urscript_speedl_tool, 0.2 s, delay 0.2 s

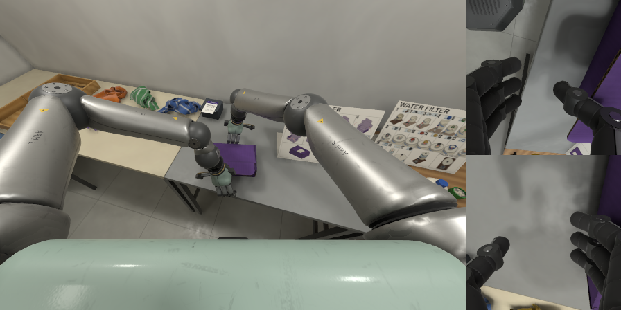R 0 665 577, -13 97 20, -6 19 -98, 66, tips 0 -46 145, 23 36 147, 0 37 147, -23 38 147. L -14 617 263, 27 96 1, 4 -2 100, 34, tips 0 20 142, 23 -31 147, 0 -31 147, -23 -31 147. Base. Head 0 56. Camera 1552, 0 83 56, 100 0 0

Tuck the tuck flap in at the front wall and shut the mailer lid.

speedl(in_tool([0.000, -0.001, 0.001, 0.00, 0.00, 0.00]), a=5) # right
rq_move(95) # right
set_thumb([0.000, 0.000, 0.000]) # right
set_index([0.000, 0.017, 0.003]) # right
set_middle([0.000, 0.007, -0.002]) # right
set_ring([0.000, 0.006, -0.002]) # right
speedl(in_tool([0.014, 0.083, 0.069, -0.54, 0.02, -0.02]), a=5) # left
rq_move(137) # left
set_thumb([0.000, 0.021, 0.001]) # left
set_index([0.000, 0.000, 0.000]) # left
set_middle([0.000, 0.000, 0.000]) # left
set_ring([0.000, 0.000, 0.000]) # left
set_base([0.000, 0.000, 0.00])
set_head([0.00, 0.00])
